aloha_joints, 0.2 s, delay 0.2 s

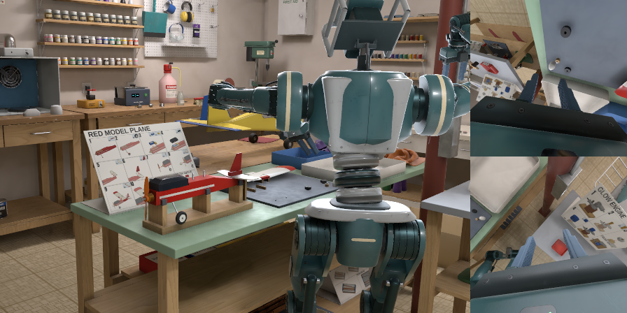R joints 120 62 -82 84 -91 109 5, 484 -413 460, 34 -8 -94, 25 -95 17, 56. L joints 89 47 -100 100 -72 49 -9, 489 100 160, 10 -57 -81, 81 53 -27, 40. Torso joints 397. Base. Camera -1462 256 517, 98 7 -19, 8 -100 2
[1.557, 0.823, -1.750, 1.745, -1.256, 0.850, -0.148, 0.37, 2.103, 1.074, -1.436, 1.471, -1.589, 1.909, 0.087, 0.51, 0.397, 0.000, 0.000, 0.000]

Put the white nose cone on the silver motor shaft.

[1.613, 0.296, -1.910, 1.359, -1.392, 1.082, 0.323, 0.37, 2.104, 1.074, -1.436, 1.470, -1.588, 1.909, 0.086, 0.51, 0.396, 0.000, 0.000, 0.000]
